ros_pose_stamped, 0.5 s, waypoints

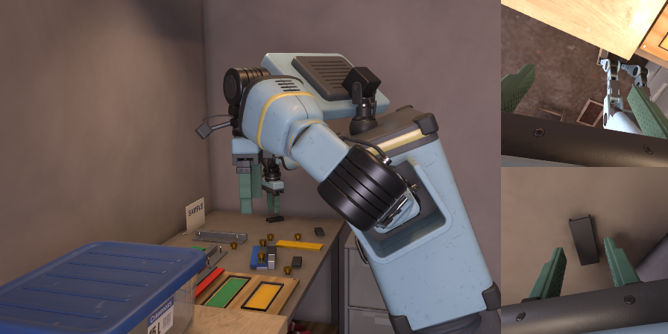R 405 -731 55, 0 -1 -100, 55 -83 1, 46. L 311 368 365, 0 1 -100, 0 -100 -1, 110. Base. Camera 160 1282 589, 16 -97 -17, -99 -16 -3
right_pose: {position: {x: 0.4051, y: -0.7312, z: 0.0545}, orientation: {x: 0.958, y: 0.288, z: 0.000, w: 0.004}}
right_gripper: {position: 0.0460}
left_pose: {position: {x: 0.3109, y: 0.3678, z: 0.3648}, orientation: {x: -1.000, y: 0.000, z: 0.002, w: 0.003}}
left_gripper: {position: 0.1100}
base: {forward: 0.0000, left: 0.0000, turn_left: 0.000}

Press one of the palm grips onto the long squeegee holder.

right_pose: {position: {x: 0.3971, y: -0.7362, z: 0.0193}, orientation: {x: 0.957, y: 0.289, z: 0.001, w: 0.004}}
left_pose: {position: {x: 0.3108, y: 0.3678, z: 0.3650}, orientation: {x: -1.000, y: 0.000, z: 0.002, w: 0.003}}
